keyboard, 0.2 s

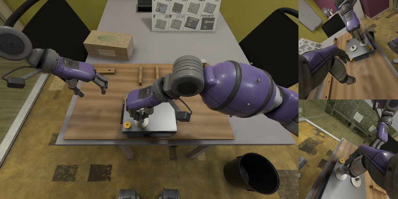R -31 409 191, -4 100 0, -100 -4 9, 4, tips 15 35 124, 24 53 126, 5 55 125, -10 43 56. L -200 377 268, 0 100 0, -97 0 -26, 59, tips 15 -10 125, 24 -84 125, 7 -84 125, -10 -40 66. Base. Head 0 58. Camera 1247, 0 85 53, 100 0 0

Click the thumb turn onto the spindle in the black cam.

R> f9 x4
